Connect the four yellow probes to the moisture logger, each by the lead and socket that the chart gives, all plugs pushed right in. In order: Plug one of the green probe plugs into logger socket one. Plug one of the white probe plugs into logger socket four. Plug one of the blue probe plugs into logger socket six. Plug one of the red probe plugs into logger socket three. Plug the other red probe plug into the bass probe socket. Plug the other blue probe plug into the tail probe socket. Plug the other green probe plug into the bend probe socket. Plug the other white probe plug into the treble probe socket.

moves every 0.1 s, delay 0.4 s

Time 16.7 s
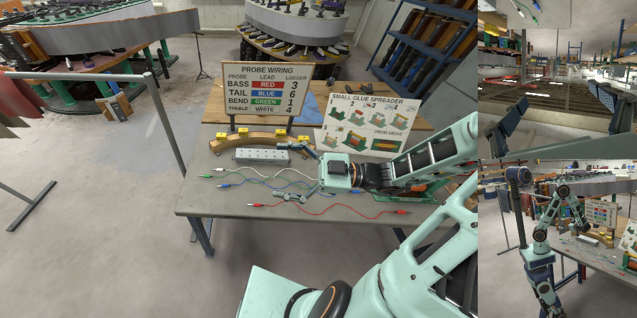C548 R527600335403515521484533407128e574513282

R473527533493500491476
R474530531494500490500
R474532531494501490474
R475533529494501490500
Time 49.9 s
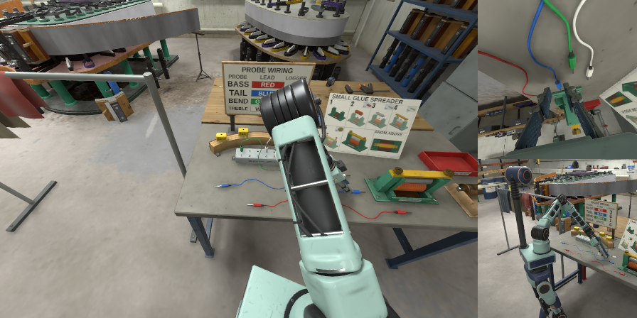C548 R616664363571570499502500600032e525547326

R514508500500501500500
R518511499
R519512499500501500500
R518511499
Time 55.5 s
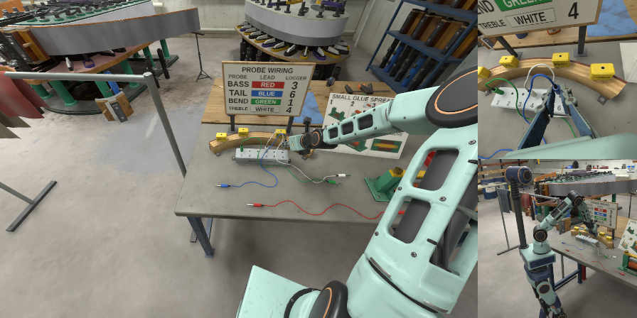C548 R557646411482571568597500525015e582532305

R499507500
R500505500
R500503500
hold
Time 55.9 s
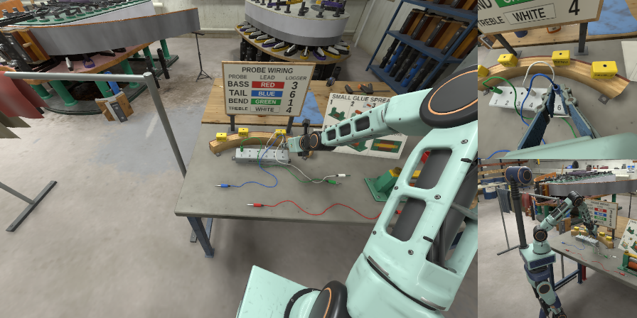C548 R557649411482571568597500525015e582533307

hold
hold
R500505499
R500509499499499500500
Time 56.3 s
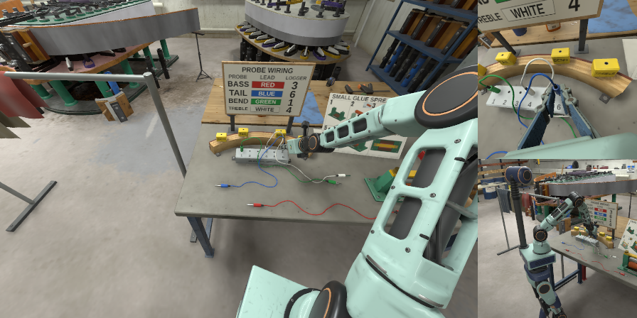C548 R557651411482571568597500525015e582534308

R500512499
R500516499498500500500
R500518498
R500520497497500499500
R500522497495500499500
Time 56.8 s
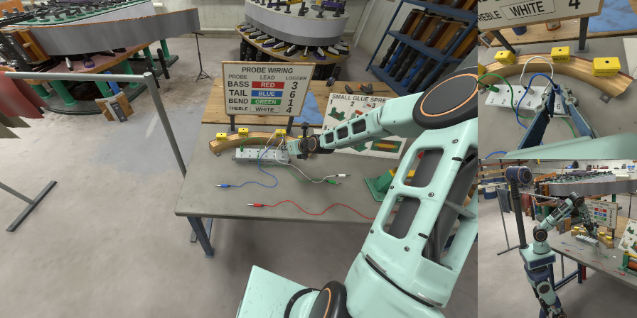C548 R557652411482571568597500526015e582535309

R500516498
R500512498497500500500
R500508498498500500500
R499503499499500500500
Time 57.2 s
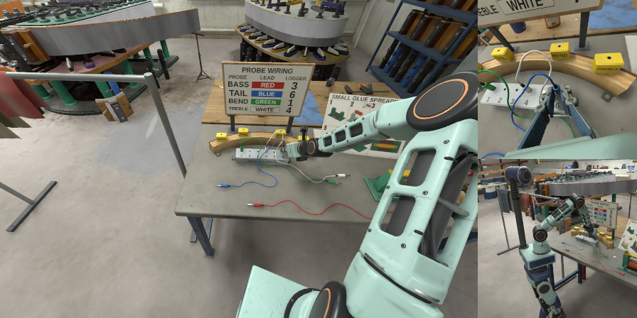C548 R557656412482571568597500526015e582538311

R499498500500500500500
R499497500
hold
hold
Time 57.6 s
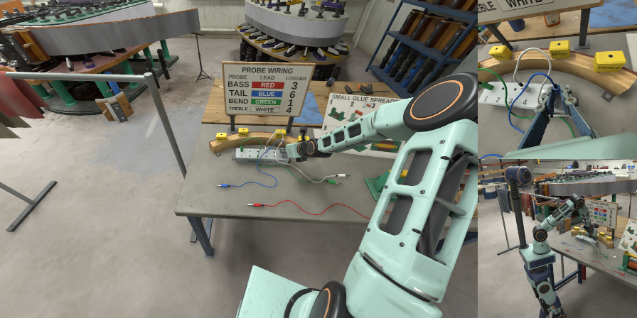C548 R557657412482571568597500526015e583538311

R500499500500500501517
R500501500
hold
R501501498
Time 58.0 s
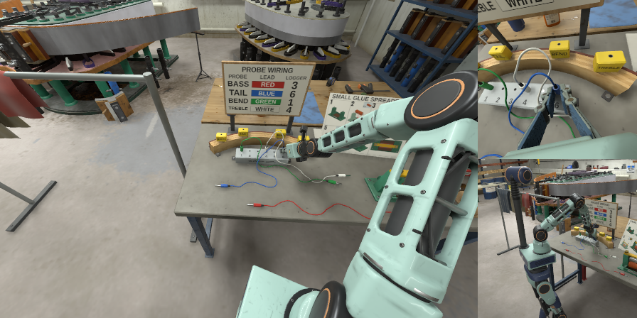C548 R557657411482571568597500526015e582538311

R501499497
R502497496
R503493493500500499500
R504488489501500498500
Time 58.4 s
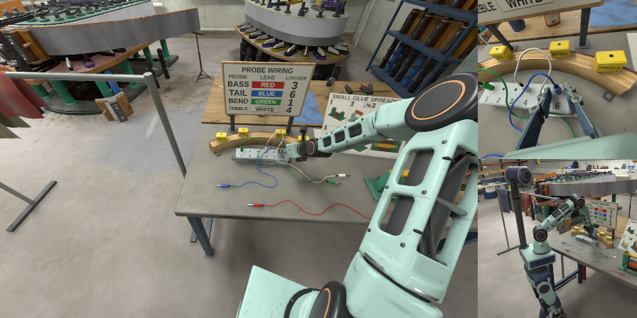C548 R557657411482571568597500526032e583538311

R507482482501499493500
R512478477500497488500
R517475471499496482500
R525475466497495477500
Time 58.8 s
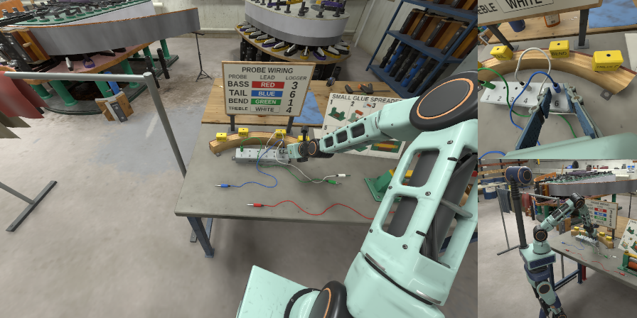C548 R557655409482571568597500526032e583536309

R531476464496494475500
R537480463494494474500
R541485463492494475500
R543490464491493476500
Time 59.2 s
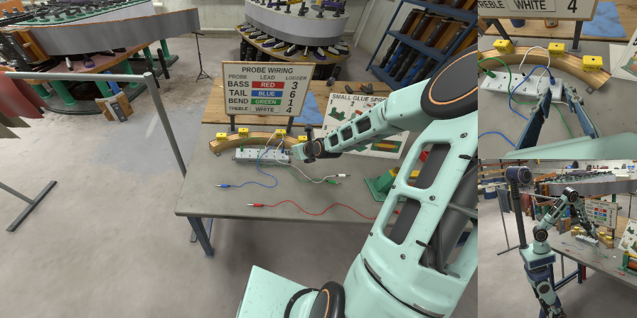C548 R563646399492573568594483529032e571523302

R546494465489493477500
R546498466487493477500
R547501467486493478500
R547504468485493479500
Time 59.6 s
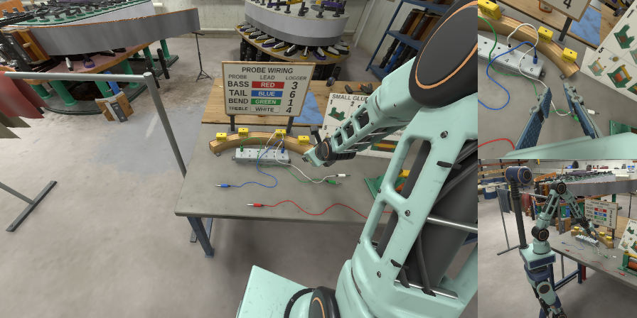C548 R578638383514577563578453540032e553512292

R549506469484493480500
R548508470483493481500
R547511471482492482500
R548514472481492483500
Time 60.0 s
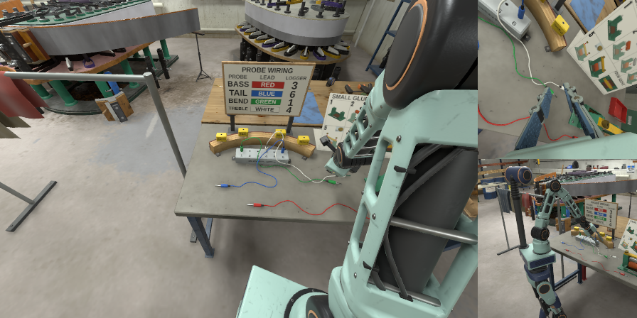C548 R598636368533579552554439557032e543511291

R548517474479493484500
R546521475478494485500
R545525477477494486500
R542528480476494488500
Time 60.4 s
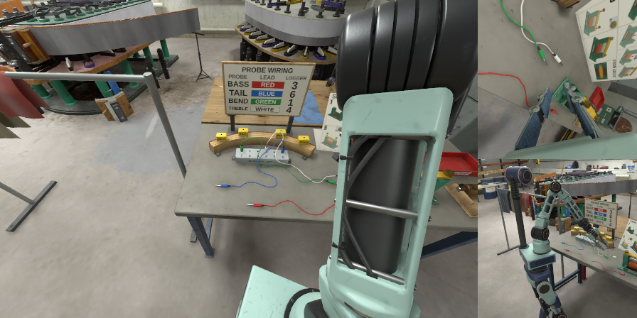C548 R619640355550578538529444577032e537517301

R535530484477495491500
R529530487479496493500
R519523493485497495500
R509514497491499498500
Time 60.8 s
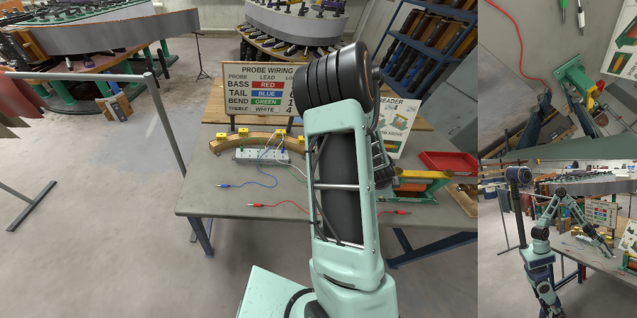C548 R639649344564575519510467594032e535534319

R503507498496499499500
R502503499
R501501500499500500500
hold
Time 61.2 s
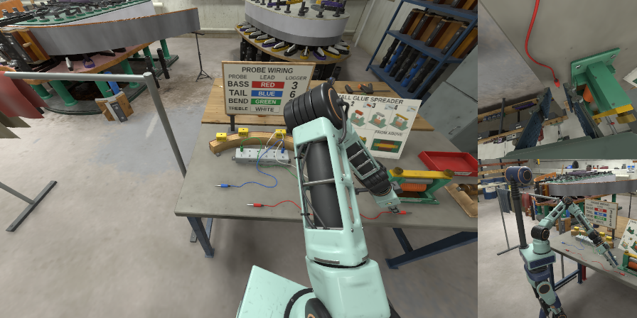C548 R652661339571571502502496600032e538552330

hold
hold
R503502500
R508505500501501500500
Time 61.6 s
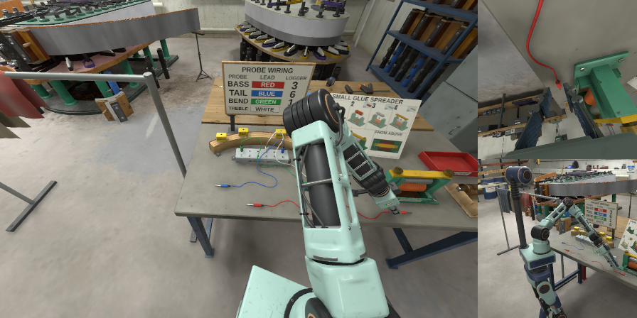C548 R653663339571570499501500600032e539555332

R514508500500502500500
R519511500500502500500
R521513500
R520512499500501500500
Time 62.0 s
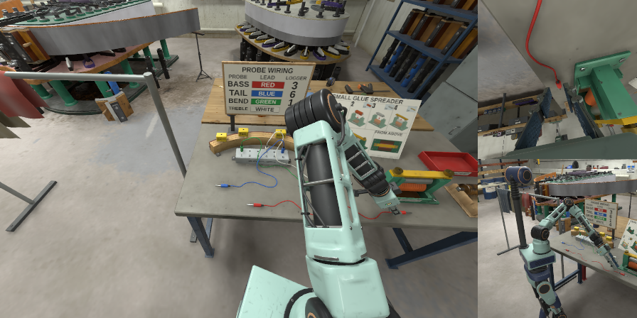C548 R654664339571570499502500600032e540555332

R515511499500501500500
R509509500
R504506501
R502503500
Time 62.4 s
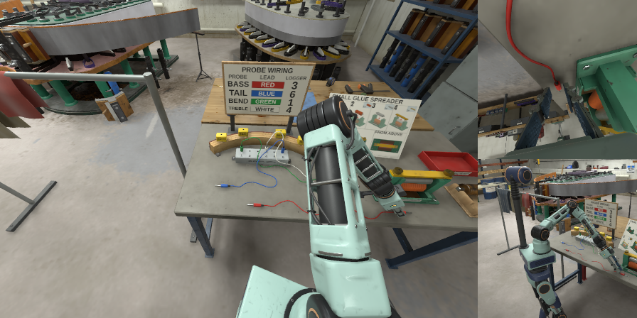C548 R662669339571570497504500600032e548559333

hold
hold
R500501500500501500468
hold
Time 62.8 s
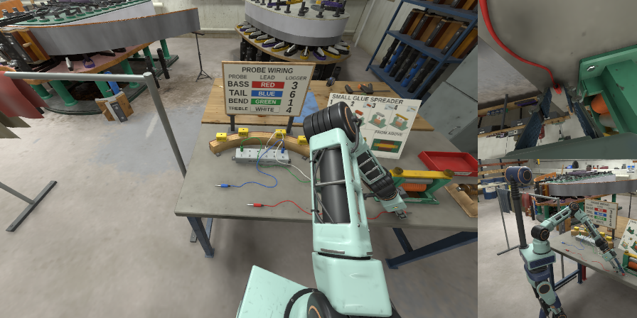C548 R666672339571570496505500600032e552563334

hold
hold
hold
hold
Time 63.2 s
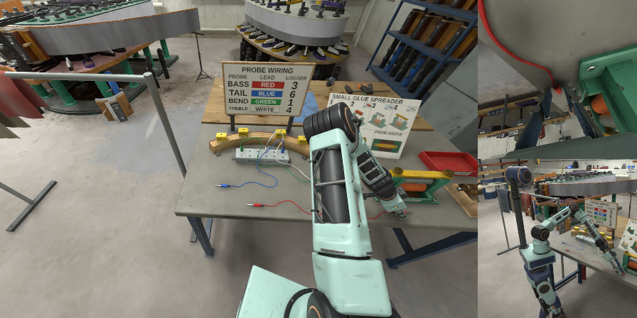C548 R666672339571570496506500600026e553563334

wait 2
R500497500
R498492501501500500500
R493483503505501500500
R487475506509502501500
R478469510513503503500
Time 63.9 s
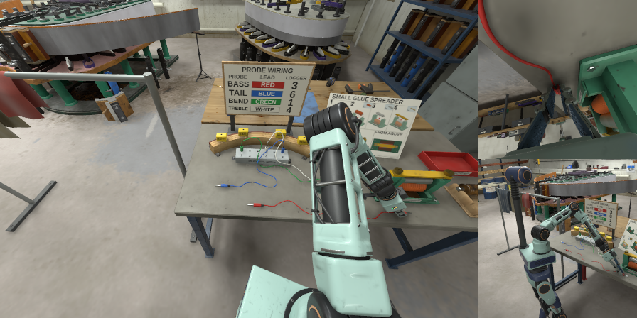C548 R666673339571570496506500600015e553564334

R470465514516505504500
R463466517518506505500
R459471518518506506500
R457475519518507507500
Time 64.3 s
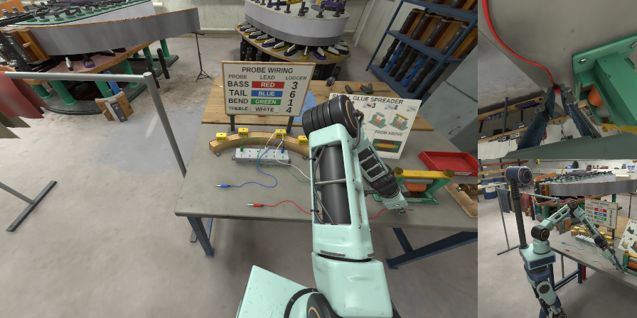C548 R663666340571571500507493599015e550557332

R453477521518507508500
R452480522517507509500
R453483522516507510500
R452485523516507511500
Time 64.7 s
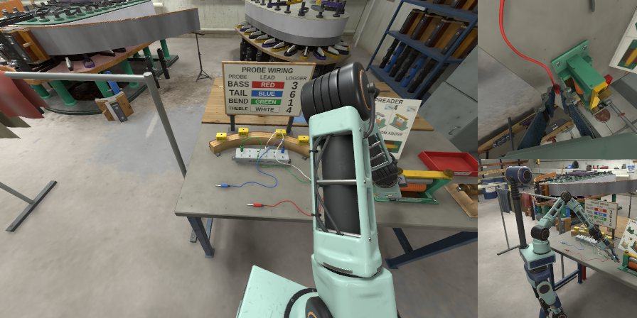C548 R647651347566574514516468593015e541538322

R450486523516507511500
R450487523515507511500
R450488523514507511500
R450489523513507512500
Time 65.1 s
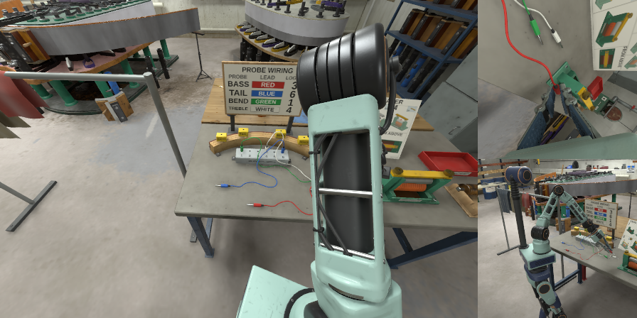C548 R627642356558577527531448580015e533524309

R450491523513507513500
R450492523513508513500
R450492523512507513500
R449493524512507514500
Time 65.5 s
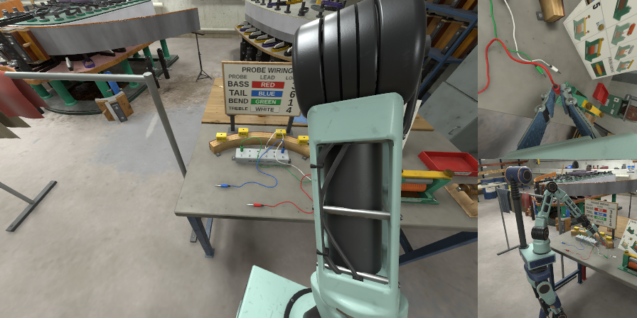C548 R604635366549578539549438562015e526516298

R450494523512507515500
R449495524511507515500
R449496524510507515500
R448498524510506516500
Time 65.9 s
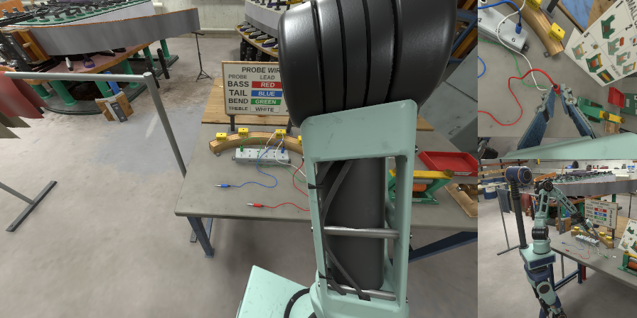C548 R582631375539578549567440543015e521513291

R449499524510506517500
R451500524509506518500
R450501525508506519500
R451505525507506519500
